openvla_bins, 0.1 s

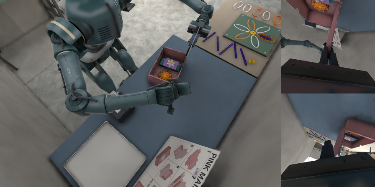R 198 -37 672, 55 -21 81, -82 6 57, 0. L 276 -266 778, -45 89 -13, 88 42 -21, 6. Base. Camera 782, -4 -44 -90

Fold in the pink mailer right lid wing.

128 128 128 128 128 128 1 128 128 128 128 128 128 13 128 128 128
